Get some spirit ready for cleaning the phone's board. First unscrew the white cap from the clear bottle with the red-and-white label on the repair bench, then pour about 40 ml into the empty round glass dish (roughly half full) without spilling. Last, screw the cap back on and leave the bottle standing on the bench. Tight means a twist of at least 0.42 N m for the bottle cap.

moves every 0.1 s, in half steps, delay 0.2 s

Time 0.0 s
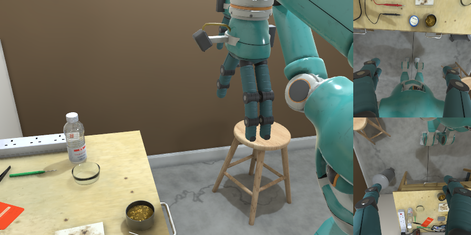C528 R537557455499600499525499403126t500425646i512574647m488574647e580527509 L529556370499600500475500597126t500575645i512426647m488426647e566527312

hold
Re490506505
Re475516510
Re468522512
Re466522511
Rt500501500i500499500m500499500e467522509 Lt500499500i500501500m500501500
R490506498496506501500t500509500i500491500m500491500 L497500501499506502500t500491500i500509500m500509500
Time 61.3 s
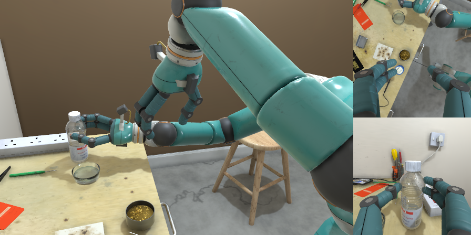C528 R436610440401492491492493599042t500471645i512532647m488528646e547639493 L498572386480596521581504558064t500541646i512460646m488460647e550547318

hold
hold
hold
hold
hold
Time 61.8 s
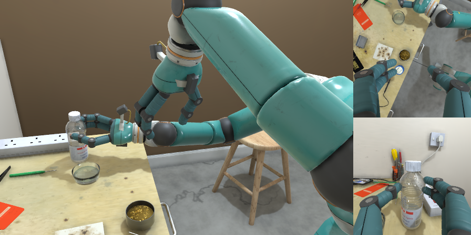C528 R436610440401492491492493599042t500471645i512532647m488528646e547639493 L498572386480596521581504558064t500541646i512460646m488460647e550547318

hold
hold
hold
hold
hold
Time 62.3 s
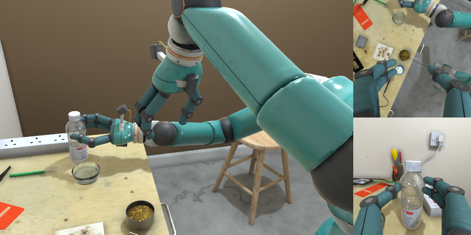C528 R436610440401492491492493599042t500471645i512532647m488528646e547639493 L498572386480596521581504558064t500541646i512460646m488460647e550547318

hold
hold
hold
hold
hold
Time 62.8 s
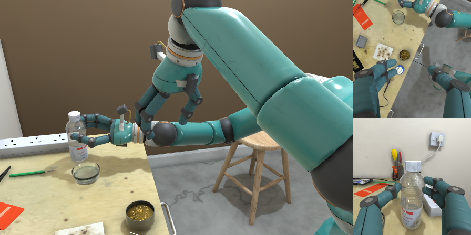C528 R436610440401492491492493599042t500471645i512532647m488528646e547639493 L498572386480596521581504558064t500541646i512460646m488460647e550547318

hold
hold
hold
hold
hold
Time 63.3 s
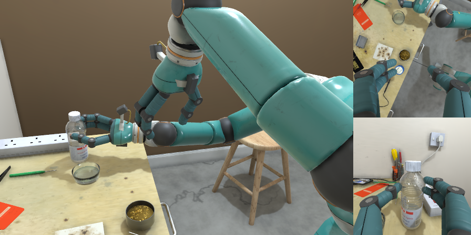C528 R436610440401492491492493599042t500471645i512532647m488528646e547639493 L498572386480596521581504558064t500541646i512460646m488460647e550547318

hold
hold
hold
hold
hold
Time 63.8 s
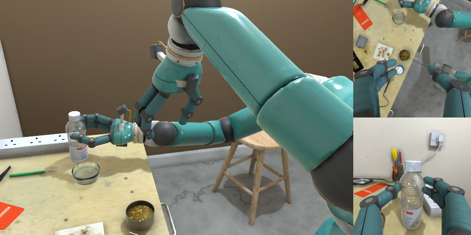C528 R436610440401492491492493599042t500471645i512532647m488528646e547639493 L498572386480596521581504558064t500541646i512460646m488460647e550547318

hold
hold
hold
hold
hold
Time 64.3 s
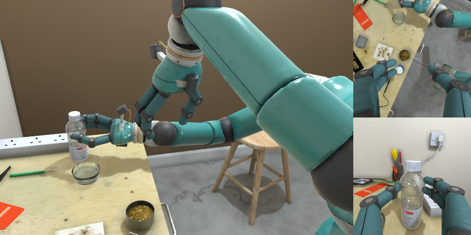C528 R436610440401492491492493599042t500471645i512532647m488528646e547639493 L498572386480596521581504558064t500541646i512460646m488460647e550547318

hold
hold
hold
hold
hold
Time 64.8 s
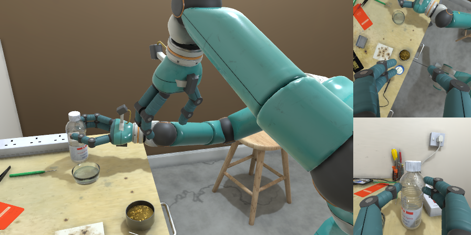C528 R436610440401492491492493599042t500471645i512532647m488528646e547639493 L498572386480596521581504558064t500541646i512460646m488460647e550547318

hold
hold
hold
hold
hold
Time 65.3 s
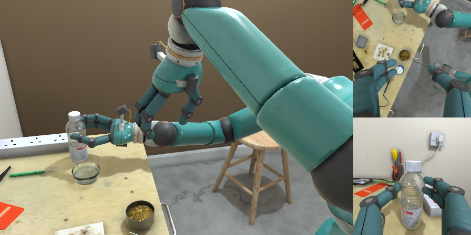C528 R436610440401492491492493599042t500471645i512532647m488528646e547639493 L498572386480596521581504558064t500541646i512460646m488460647e550547318

hold
hold
hold
hold
hold
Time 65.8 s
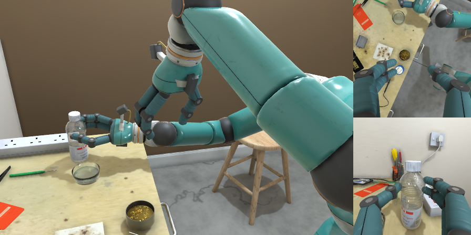C528 R436610440401492491492493599042t500471645i512532647m488528646e547639493 L498572386480596521581504558064t500541646i512460646m488460647e550547318

R500502500t500536484i500469490m500472491
Rt500517495i500486497m500487497
R500502500t500499500i500500501m500500501
Rt500498500i500502500m500501500
Rt500497500i500503500m500503500
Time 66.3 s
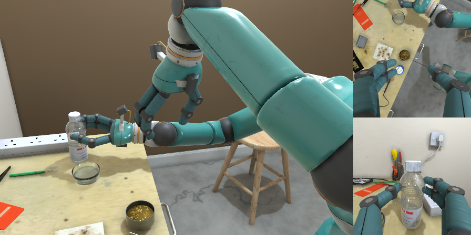C528 R436610440401492491492493599044t500470645i512532647m488529647e547639493 L498572386480596521581504558064t500541646i512460646m488460647e550547318

R502500501t500497500i500504499m500504499
R512500502t500491500i500509499m500511499
R528498504t500483500i500516499m500518499
R545496504t500483500i500514500m500518500e523502523
R560488505e528500529
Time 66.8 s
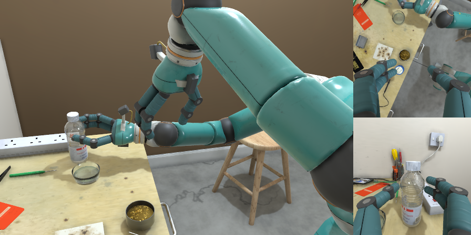C528 R438610441401492491492493599057t500463645i512539646m488536647e547639494 L498572386480596521581504558064t500541646i512460646m488460647e550547318

R574478508498500499500m500506500e533500533
R582466509e532496535
R583454507e524488534
R578448507e515484529
R562454506e507484522
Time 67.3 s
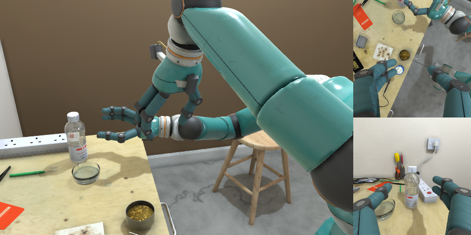C528 R458603443401493491492494599085t500448645i512550647m488551647e556638503 L498572386480596521581504558064t500541646i512460646m488460647e550547318

R541464504e502486513
R518480502
R506494500
hold
hold
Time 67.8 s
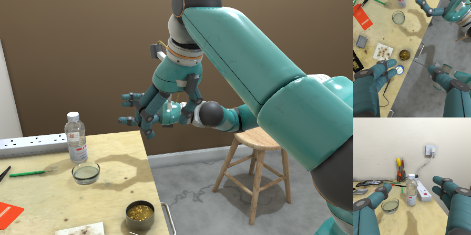C528 R468595444401493491492494599085t500448645i512550647m488551647e557635507 L498572386480596521581504558064t500541646i512460646m488460647e550547318

hold
hold
hold
hold
hold
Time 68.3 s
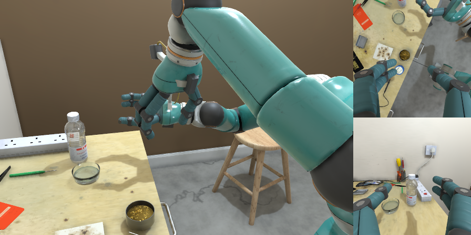C528 R468595443401493491492494599085t500448645i512550647m488551647e557636507 L498572386480596521581504558064t500541646i512460646m488460647e550547318

hold
hold
hold
hold
hold
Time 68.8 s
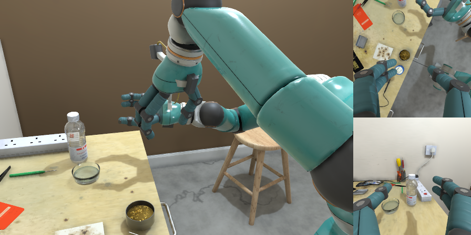C528 R468595443401492491492494599085t500448645i512550647m488551647e557636507 L498572386480596521581504558064t500541646i512460646m488460647e550547318

hold
hold
hold
hold
hold
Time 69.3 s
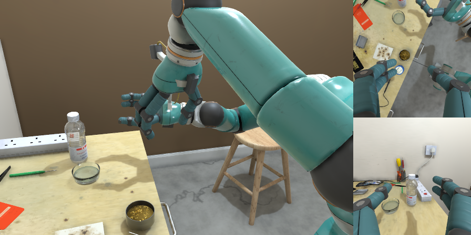C528 R468595443401492491492494599085t500448645i512550647m488551647e557636507 L498572386480596521581504558064t500541646i512460646m488460647e550547318

hold
hold
hold
hold
hold
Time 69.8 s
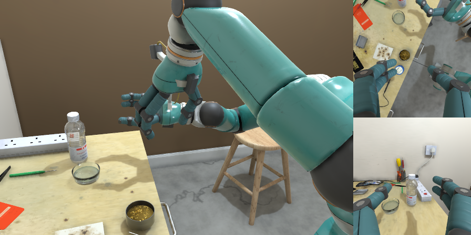C528 R468595443401492491492494599085t500448645i512550647m488551647e557636507 L498572386480596521581504558064t500541646i512460646m488460647e550547318

hold
hold
hold
hold
hold
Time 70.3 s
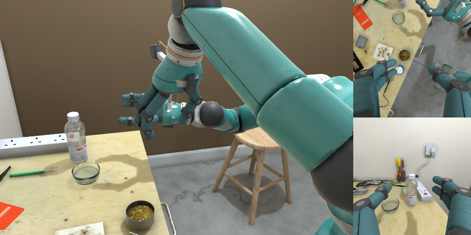C528 R468595443401492491492494599085t500448645i512550647m488551647e557636507 L498572386480596521581504558064t500541646i512460646m488460647e550547318

done
